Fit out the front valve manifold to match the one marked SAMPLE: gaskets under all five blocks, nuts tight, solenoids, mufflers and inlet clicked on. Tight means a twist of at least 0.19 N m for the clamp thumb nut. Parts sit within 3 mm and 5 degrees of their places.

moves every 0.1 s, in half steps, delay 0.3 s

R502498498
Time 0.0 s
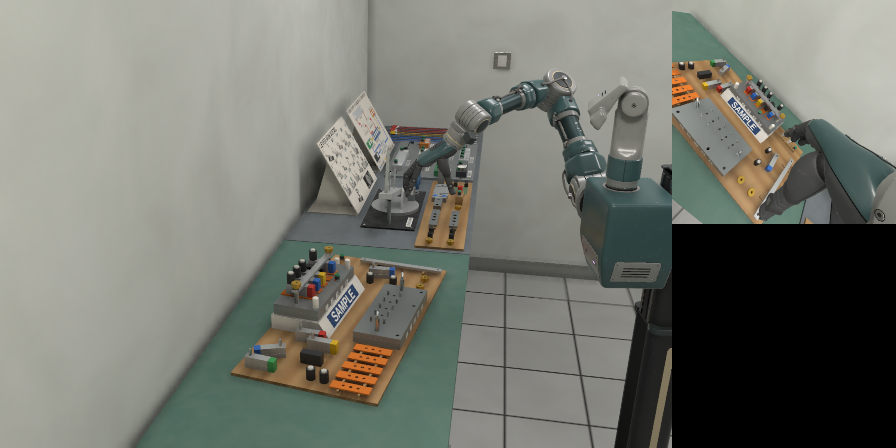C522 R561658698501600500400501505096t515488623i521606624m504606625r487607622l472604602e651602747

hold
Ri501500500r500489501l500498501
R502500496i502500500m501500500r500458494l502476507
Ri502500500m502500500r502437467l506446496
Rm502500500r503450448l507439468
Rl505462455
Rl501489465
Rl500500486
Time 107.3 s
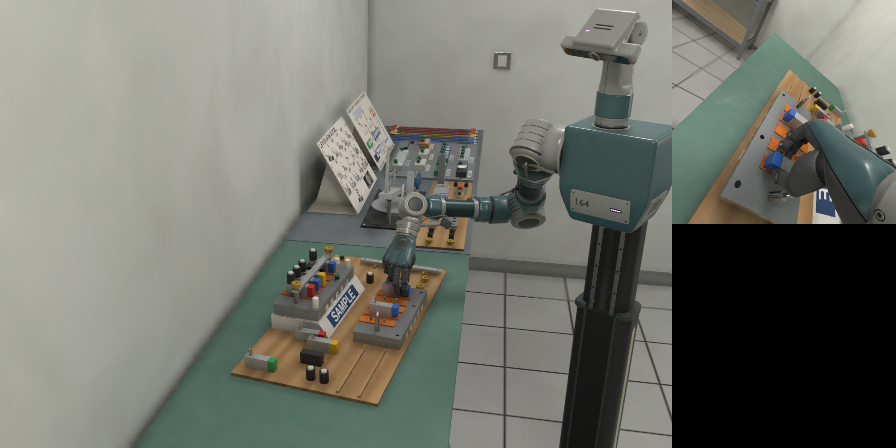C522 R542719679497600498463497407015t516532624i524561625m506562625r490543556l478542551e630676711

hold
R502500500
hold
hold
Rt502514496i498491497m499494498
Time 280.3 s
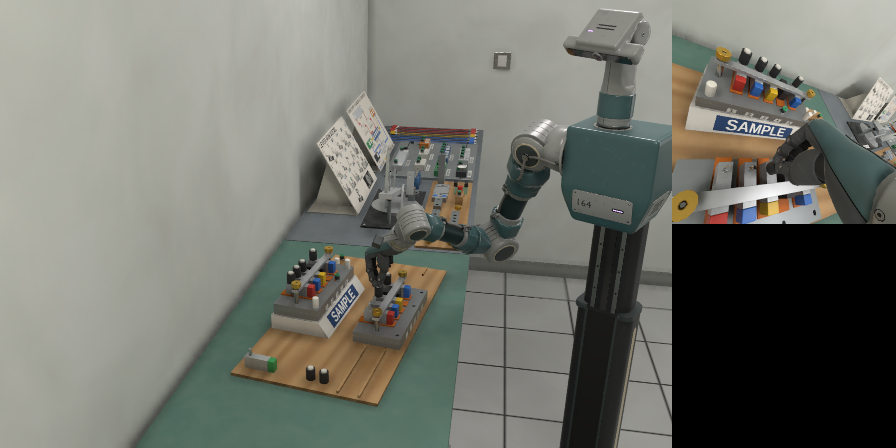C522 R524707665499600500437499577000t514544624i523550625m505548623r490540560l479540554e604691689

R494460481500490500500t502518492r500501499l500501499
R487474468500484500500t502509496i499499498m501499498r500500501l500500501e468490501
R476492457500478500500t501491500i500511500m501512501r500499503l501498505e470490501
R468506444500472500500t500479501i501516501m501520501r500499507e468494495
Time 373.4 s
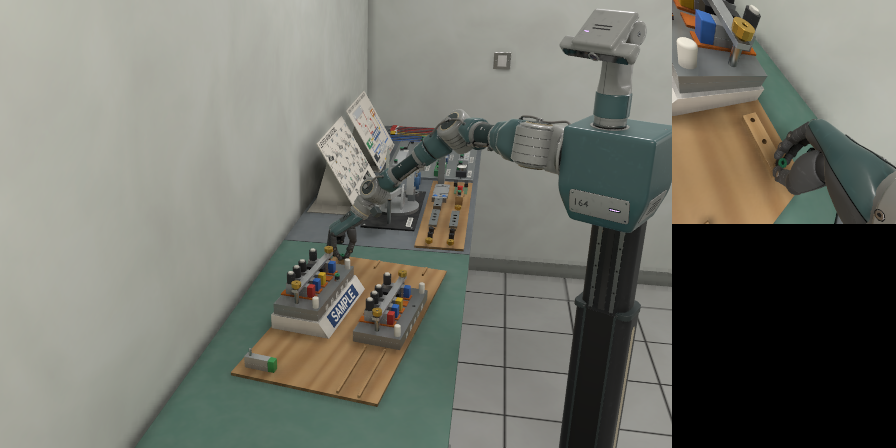C522 R500727747500600500401500483007t515536624i524557625m506558625r490540565l479539558e585626732

R507438489500496500500r500500497l500500498
R514438479500494500500r500500497l500500498
R522448464500488500500t501512496i499494498m499492496l500501498
R530458449500482500500t501514495i499493498m499491496r499501497l500501498
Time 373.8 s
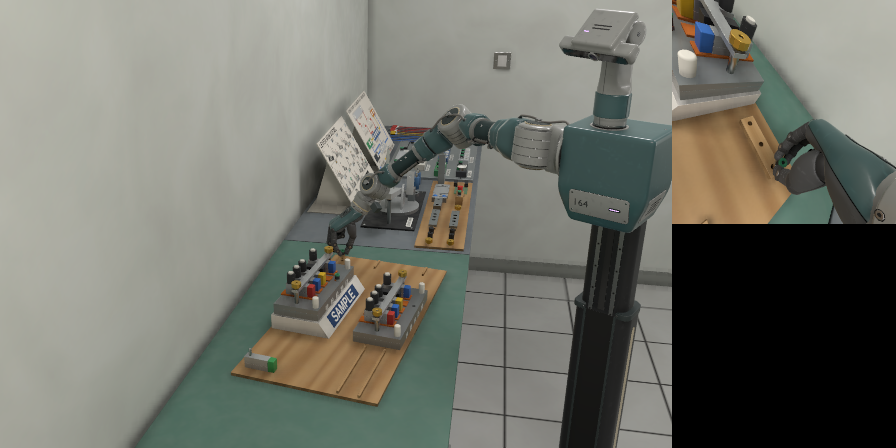C522 R500721746500600500401500483005t516536624i523556624m506557625r490540561l479540555e585621733

R540470432500476500500t501516494i499492497m499490495l500501498
R549478417498470498500
R554482407498466498500r500501499l500501499e531484507
R557484404500464500500r500502499
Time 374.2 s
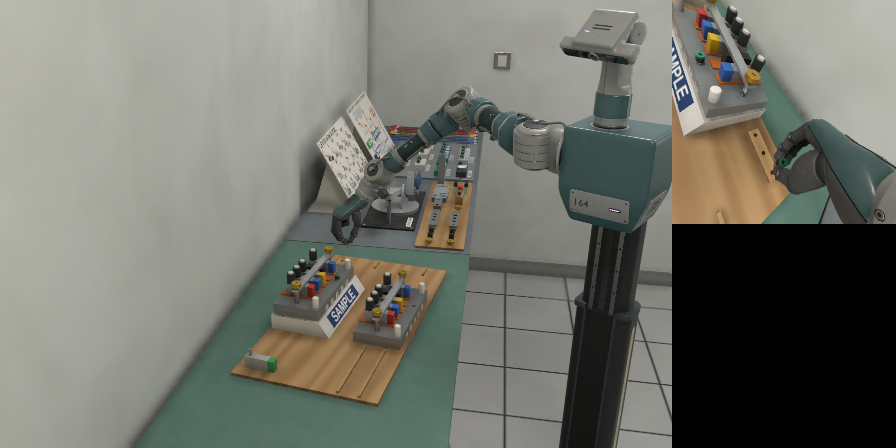C522 R505710740499600501403500475005t516537623i523556625m506557625r490541558l479540553e590609735

R557482402498464500500
R557482404498464498500
R555482403498464498500
R557484404498464500500
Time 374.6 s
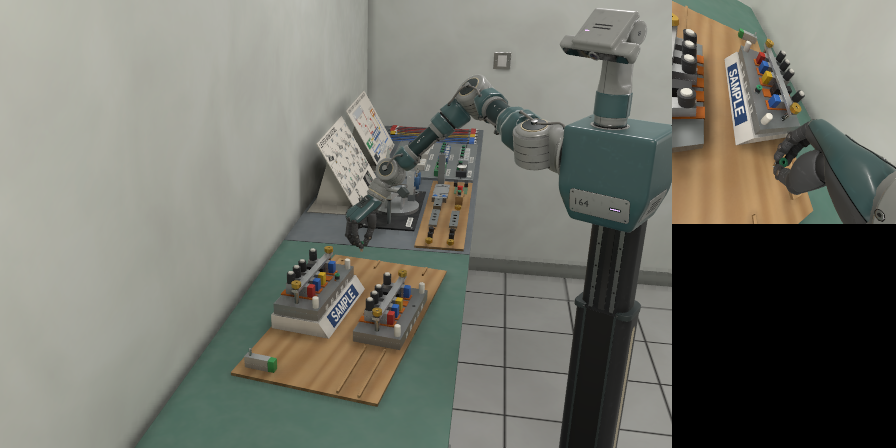C522 R516706721499600501412500452003t516538623i524555624m505557625r490542556l478542551e598602736

R557484402498464500500e500484496
R557482404500464500500e493482493
R555484405500466498500t499512496i499495498m501492496e485482492
R552490409500468498500t499510497i499496499m501492497
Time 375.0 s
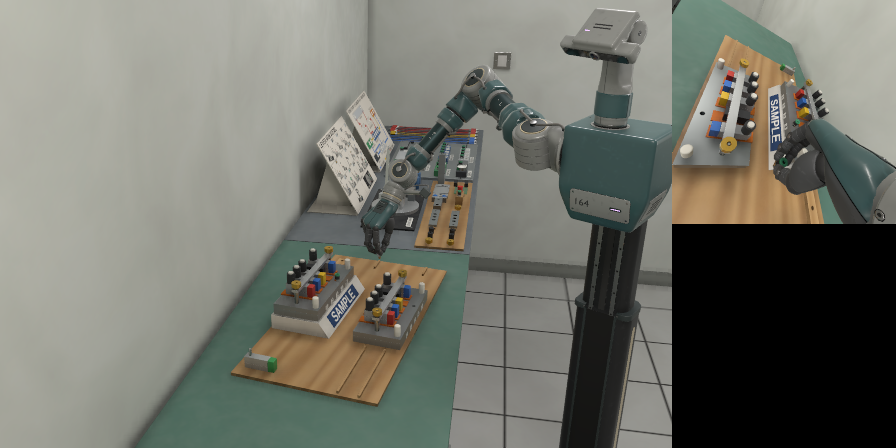C522 R527702703500600501426500433003t516538623i524555624m505557625r490543556l478542551e600596735

R545500418498470500500t499509497m500493497
R538510432498474500500
R532522447500480498500i499497499
R524532460500486498500t499508498m500493497
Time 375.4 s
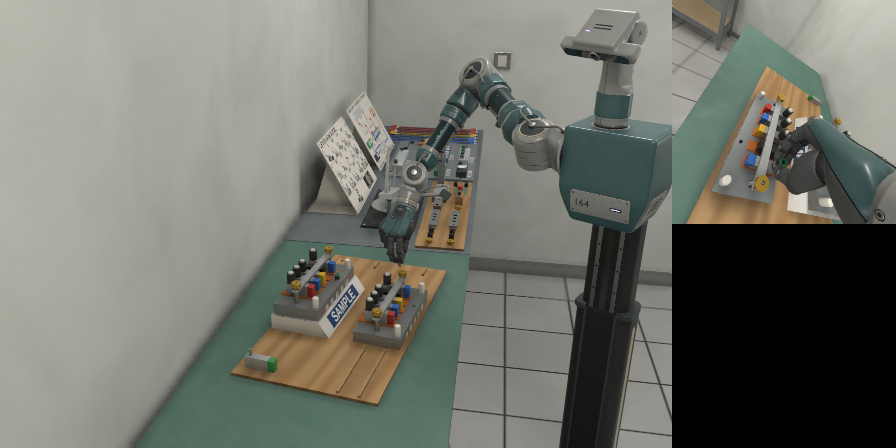C522 R541699680500600501449501414004t515537623i524555624m506557625r490543556l478542551e597591733

R515544473500492500500
R508550485500496500500
R505548492500498500500m500494497
R502540496t500507497i499498499
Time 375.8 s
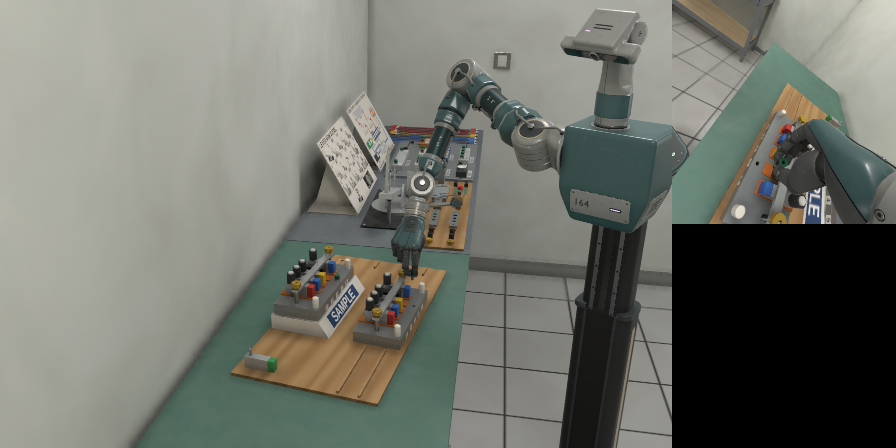C522 R547703668500600501463501407005t515537623i524555625m505557625r490543556l478542551e588592731

R502524498t500506498m500495498
hold
Rt500508498m500494498
Rt500509497i500497499m500493497
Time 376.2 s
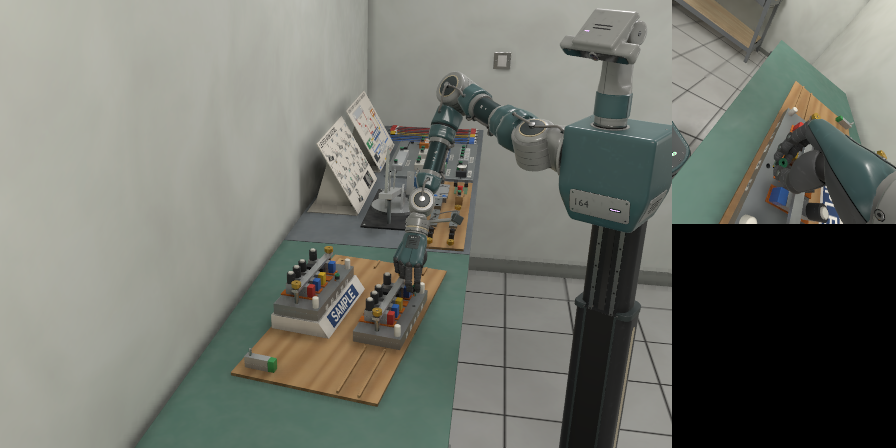C522 R548714667500600500464500407005t515536624i523555625m506557625r490543556l478542551e582600731

hold
Rm500494497
Rt500507498
hold
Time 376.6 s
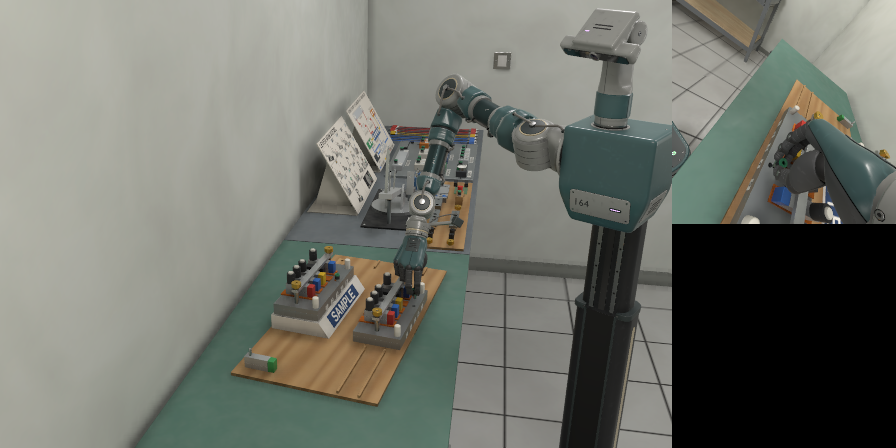C522 R548715667500600500464500407005t515536624i523555624m506557626r490543556l478542551e582601731

hold
R500504496500500502500
R501510494
R501512494498500502500
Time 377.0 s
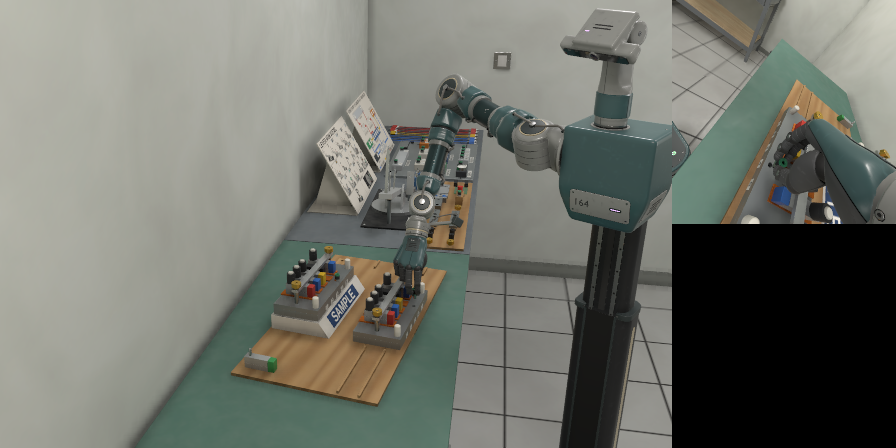C522 R548715667500600500464500407005t515536624i524555624m506557626r490543556l478542551e582601731

R499512494498500502500i499498499
R499510494500500504500
R501510492
hold
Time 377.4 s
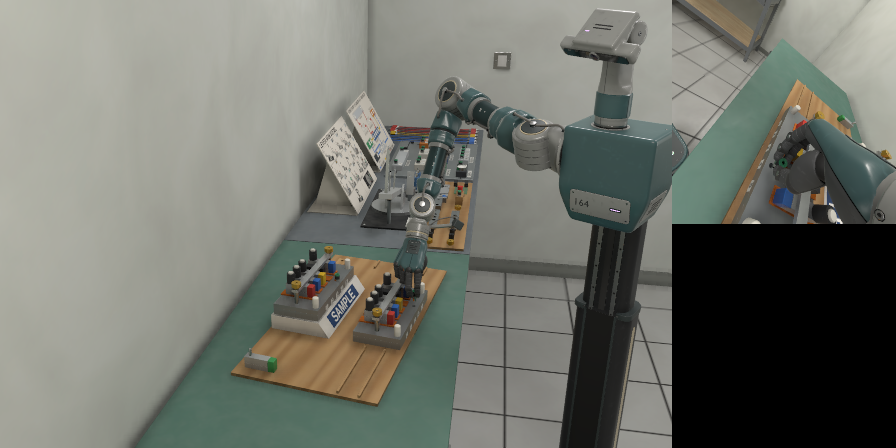C522 R548716666499600500464499407005t515536624i524555624m506557625r490543556l478542551e582604731

hold
hold
hold
R500500498
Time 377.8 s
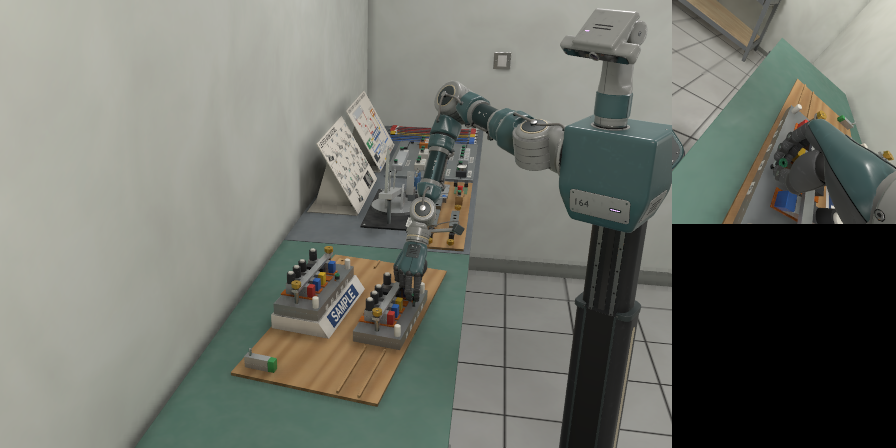C522 R548719665497600499464498407005t515536624i523555624m506557625r490543556l478542551e581606731

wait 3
R502502498
R502504498500500502500
R502506498
R502506498
R500506496
R500506498500498500500
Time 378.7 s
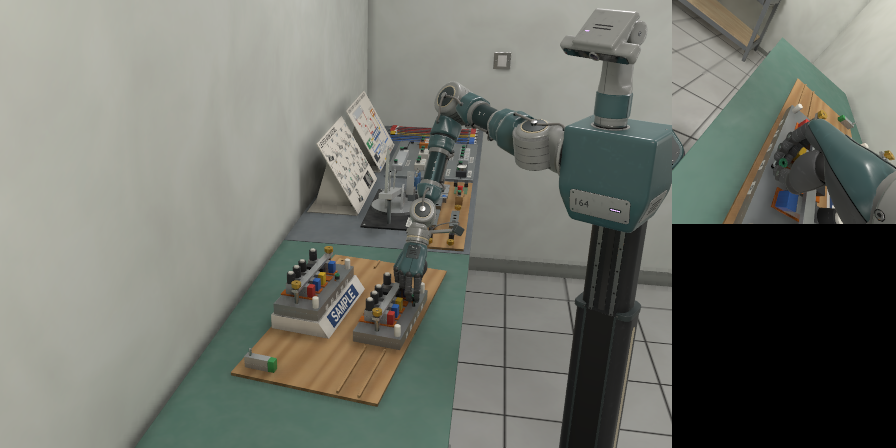C522 R548719665497600499464498407005t515536624i523555624m506557625r490543556l478542551e582607731

R500506498500494500500
R502504498500490500500
R500502498500490500500
R500502498500490500500
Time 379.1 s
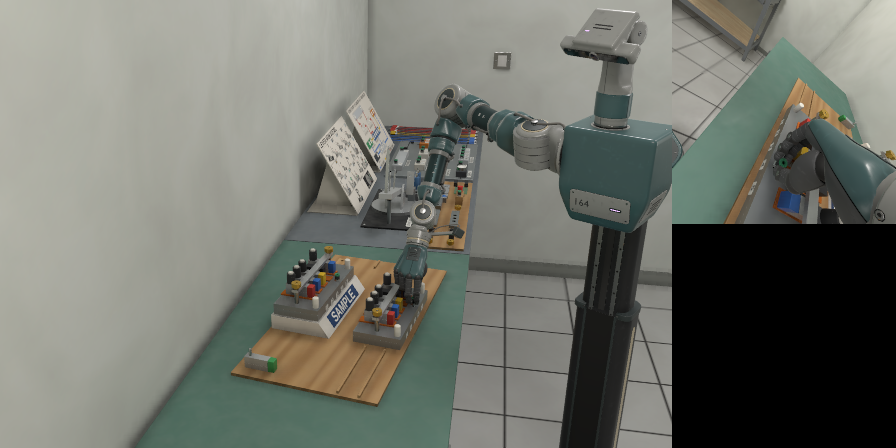C522 R548721665496600499465498406005t515536624i523555624m506557625r490543556l478542551e582608731

R500502498
R500502498t499509497i499497499m500493497
Rt500511496i499496498
Rt500513495i499495498m500492496
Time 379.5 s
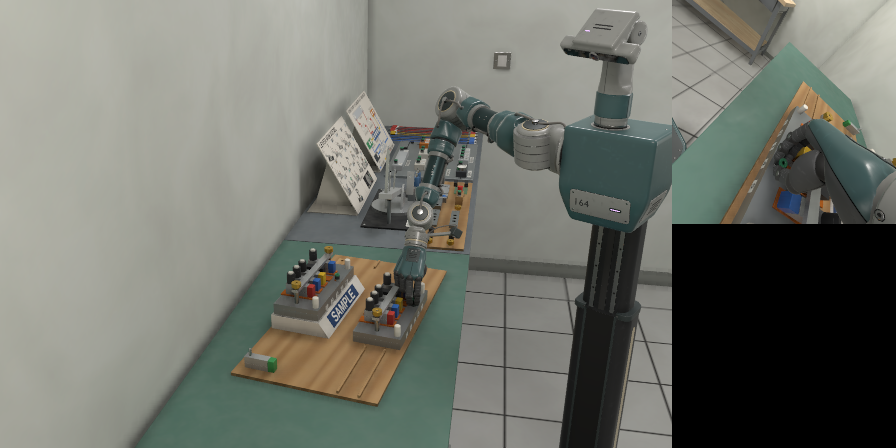C522 R548722665496600499472498404005t515536624i523555624m506557625r490543556l478542551e582610732

Rt500514495m500491496
Rt500515494i499494498m499490495
Rt500512496i499495498m499492496
Rt500504499i500499500m500497499
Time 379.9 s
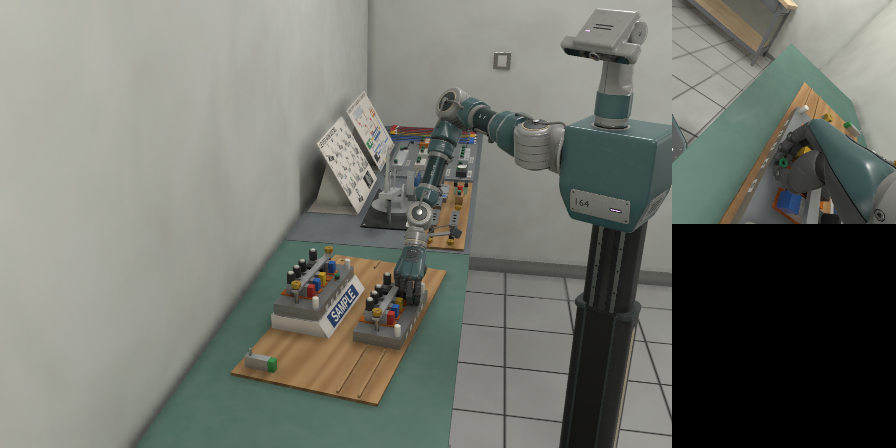C522 R548722665496600499472498404004t515537623i523555624m506557625r490543556l478542551e582610732

Rt500499500i500501500m501501500
Rt500498500i500502500m501502500
Rt500498500i500502500m500502500
Rt500498500i500503500m500503500
